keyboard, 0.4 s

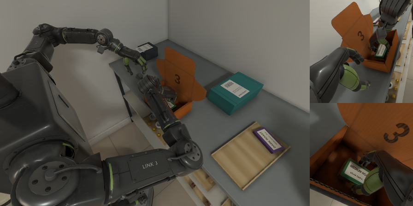R 18 573 497, -1 100 0, 80 0 60, 63, tips 16 6 124, 24 85 126, 7 84 125, -10 42 56, -22 41 51. L -125 453 616, 19 97 -17, -97 21 14, 57, tips 15 -11 125, 24 -83 126, 6 -83 125, -10 -40 66, -22 -40 59. Base. Camera 1428, -5 75 65, 100 7 0

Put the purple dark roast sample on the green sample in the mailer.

R> a1 r3 z8 thumb 0 2 0 index 0 -1 0 ring 0 -1 4 little 0 -1 5
